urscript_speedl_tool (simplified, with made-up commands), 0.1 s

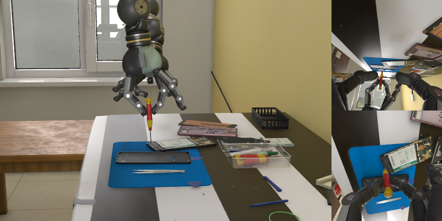R -39 253 1127, 15 98 -9, 99 -14 9, 5, tips 0 -12 144, 23 78 145, 0 11 146, -23 78 145. L -33 263 1324, 4 71 -71, 100 0 5, 29, tips 0 24 129, 23 -102 129, 0 -23 131, -23 -103 129. Base. Camera 1051, 0 22 97, 100 0 0

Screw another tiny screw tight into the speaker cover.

right: speedl(in_tool([0.010, -0.007, -0.011, 0.20, -0.26, 1.91]), a=5)
right: rq_move(255)
right: set_thumb([0.000, 0.000, 0.000])
right: set_index([0.000, 0.000, 0.000])
right: set_middle([0.000, 0.000, 0.000])
right: set_ring([0.000, 0.000, 0.000])
left: speedl(in_tool([0.000, 0.000, 0.000, 0.00, 0.00, 0.00]), a=5)
left: rq_move(196)
left: set_thumb([0.000, 0.000, 0.000])
left: set_index([0.000, 0.000, 0.000])
left: set_middle([0.000, 0.000, 0.000])
left: set_ring([0.000, 0.000, 0.000])
set_base([0.000, 0.000, 0.00])
